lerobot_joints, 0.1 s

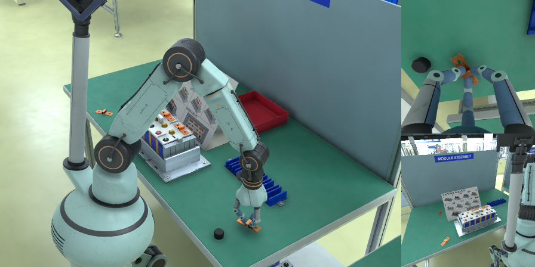R joints 47 21 120 14 33 -17, 259 -307 39, 0 -1 -100, 75 -66 1, 12, tips 0 -15 147, 12 7 146, -12 7 146. Torso joints 206. Base. Camera -502 -1191 1153, 45 70 -56, 84 -54 0
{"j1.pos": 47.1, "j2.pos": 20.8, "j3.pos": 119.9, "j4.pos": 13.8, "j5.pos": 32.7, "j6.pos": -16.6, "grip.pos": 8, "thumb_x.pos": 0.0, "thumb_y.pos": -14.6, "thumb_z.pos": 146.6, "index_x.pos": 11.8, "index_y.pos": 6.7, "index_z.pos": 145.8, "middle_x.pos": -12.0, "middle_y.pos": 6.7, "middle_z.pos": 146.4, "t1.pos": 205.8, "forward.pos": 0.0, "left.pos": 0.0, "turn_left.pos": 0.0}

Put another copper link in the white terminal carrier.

{"j1.pos": 42.8, "j2.pos": 15.9, "j3.pos": 120.9, "j4.pos": 11.7, "j5.pos": 35.9, "j6.pos": -9.2, "grip.pos": 0, "thumb_x.pos": 0.0, "thumb_y.pos": -11.4, "thumb_z.pos": 145.3, "index_x.pos": 9.0, "index_y.pos": 5.7, "index_z.pos": 144.5, "middle_x.pos": -8.6, "middle_y.pos": 3.3, "middle_z.pos": 144.4, "t1.pos": 205.8, "forward.pos": 0.0, "left.pos": 0.2, "turn_left.pos": 0.0}
